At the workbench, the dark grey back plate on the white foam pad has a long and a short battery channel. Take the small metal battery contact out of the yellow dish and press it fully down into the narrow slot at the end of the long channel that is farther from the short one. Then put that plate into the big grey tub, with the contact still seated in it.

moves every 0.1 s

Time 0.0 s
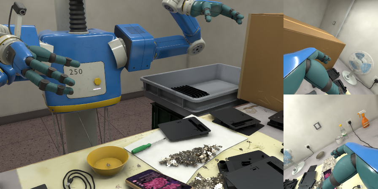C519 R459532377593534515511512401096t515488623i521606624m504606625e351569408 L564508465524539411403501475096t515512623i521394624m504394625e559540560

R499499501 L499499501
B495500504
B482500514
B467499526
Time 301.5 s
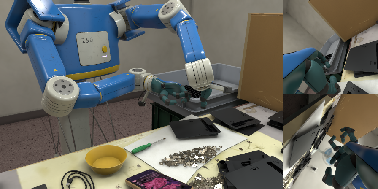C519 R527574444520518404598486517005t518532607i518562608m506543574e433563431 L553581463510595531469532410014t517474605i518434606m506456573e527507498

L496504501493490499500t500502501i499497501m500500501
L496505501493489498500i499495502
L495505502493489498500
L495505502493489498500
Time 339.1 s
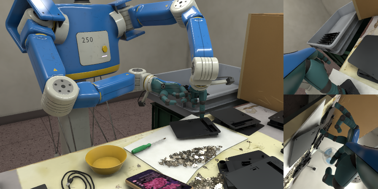C519 R527574444519518404598486517005t518532607i518562608m506543574e433562431 L549590468508599507511506401055t515501625i515405625m506457575e539503508

hold
hold
hold
hold
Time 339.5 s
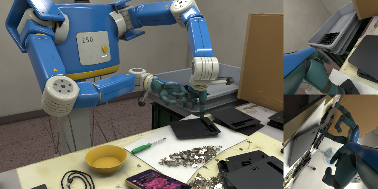C519 R527574444519518404598486517005t518532607i518562608m506543574e433562431 L549590468508599507511506401055t515501625i515405625m506457575e539503508

hold
hold
hold
hold
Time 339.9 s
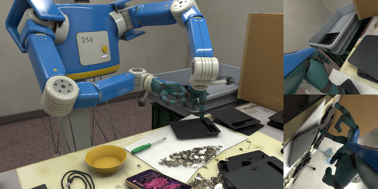C519 R527574444519518404598486517005t518532607i518562608m506543574e433562431 L549590468508599507511506401055t515501625i515405625m506457575e539503508

hold
hold
hold
hold
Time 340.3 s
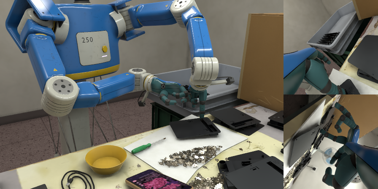C519 R527574444519518404598486517005t518532607i518562608m506543574e433562431 L549590468508599507511506401055t515501625i515405625m506457575e539503508

hold
hold
hold
Lm499507498
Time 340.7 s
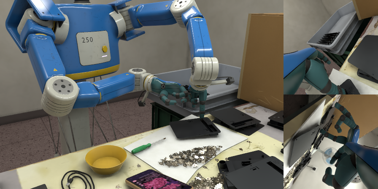C519 R527574444519518404598486517005t518532607i518562608m506543574e433562431 L549590468508599507511506401055t515501625i515405625m506457575e539503508

hold
Lm499506500
Lm500503503
hold
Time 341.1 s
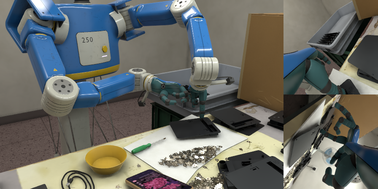C519 R527574444519518404598486517005t518532607i518562608m506543574e433562431 L549590468508599507511506401051t515501625i515405625m505465575e539503508

hold
hold
hold
hold
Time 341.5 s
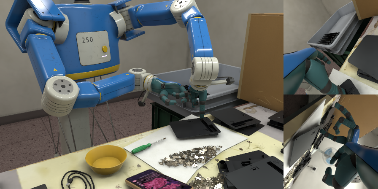C519 R527574444519518404598486517005t518532607i518562608m506543574e433562431 L549590468508599507511506401051t515501625i515405625m506465576e539503508

hold
L499500501
L499501501
L499501501
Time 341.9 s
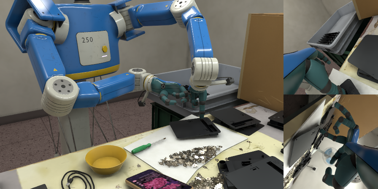C519 R527574444519518404598486517005t518532607i518562608m506543574e433562431 L549591468508599507511506401051t515501625i515405625m506465576e539503508

L500501501
hold
L499500500
L499500500
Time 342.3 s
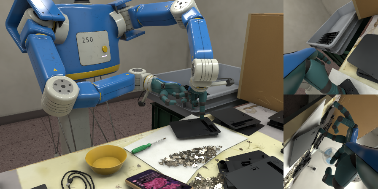C519 R527574444519518404598486517005t518532607i518562608m506543574e433562431 L549592468508599507511506401051t515501625i515405625m506465576e539504508

hold
L500501501
hold
L500501501
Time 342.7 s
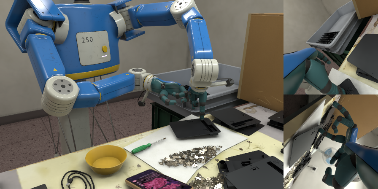C519 R527574444519518404598486517005t518532607i518562608m506543574e433562431 L549592468508599506511505401051t515501625i515405625m506465576e539504508

L499501501
L499501501
hold
hold
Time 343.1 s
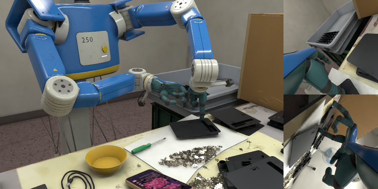C519 R527574444519518404598486517005t518532607i518562608m506543574e433562431 L549592468508599506511505401051t515501625i515405625m506465576e539504508

hold
hold
hold
hold
